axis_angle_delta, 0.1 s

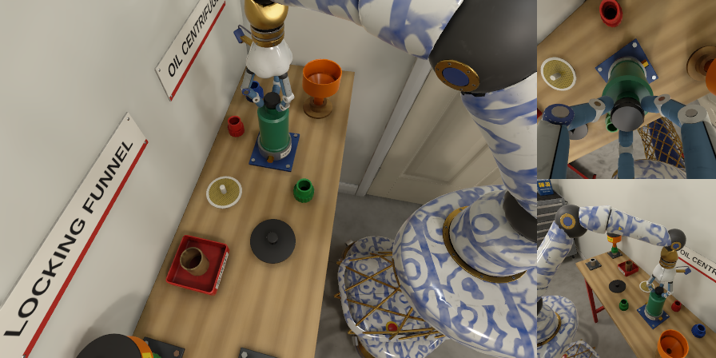R 473 -320 196, 0 1 -100, -98 -18 0, 37, tips 0 -26 146, 23 15 146, -24 13 147. Base. Camera 474 164 665, 3 -51 -86, -100 4 -6

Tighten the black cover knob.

position: -0.3 0.1 2.6; rotation: -0.09 -0.10 0.99 0.4; gripper: 3.9; thumb: 0.0 -0.2 0.0; index: 0.2 -0.1 -0.1; middle: -0.1 0.2 0.0
base: 0.0 0.0 0.0
